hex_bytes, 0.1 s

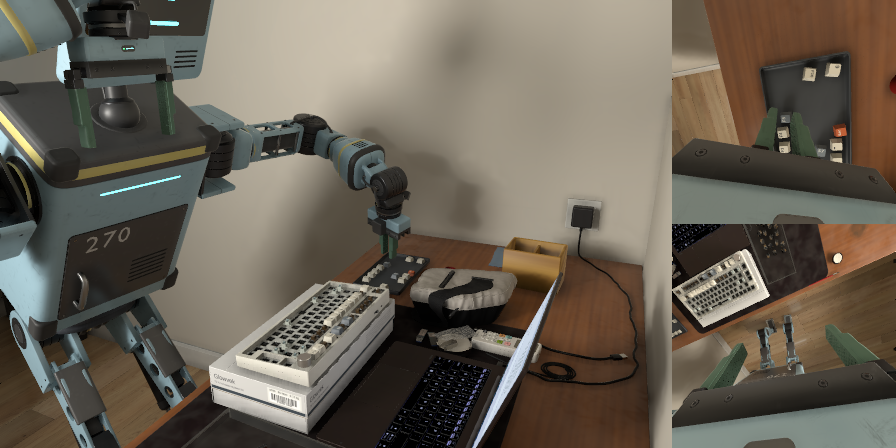R -281 103 737, 1 100 0, -61 0 -79, 110. L 128 524 1358, 3 96 26, 65 18 -74, 20. Base. Camera 1319, -1 31 95, 100 2 0

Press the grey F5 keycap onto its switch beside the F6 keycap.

8008008008008008000007FA7FB8127B38446F8D16800800800
